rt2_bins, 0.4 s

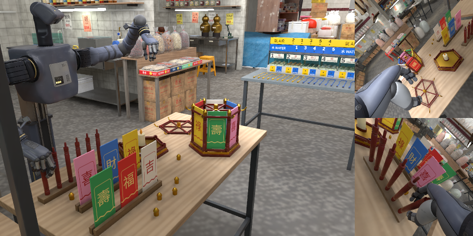R 422 -465 111, 0 0 -100, 97 26 0, 26, tips 15 27 124, 24 67 125, 6 68 125, -10 40 66, -21 39 60. L 448 338 413, 0 0 -100, -87 50 0, 40, tips 15 -19 125, 24 -75 126, 6 -74 125, -10 -40 66, -22 -39 59. Base. Camera 1222 -1136 652, -36 87 -34, 93 38 -1

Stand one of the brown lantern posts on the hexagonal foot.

0 128 128 125 128 128 128 186 128 128 128 128 128 128 128 128 128 128 128 128 128 128 128 128 128 128 128 128 128 149 128 128 128 128 128 128 128 128 128 128 128 128 128 128 128 128 128 128
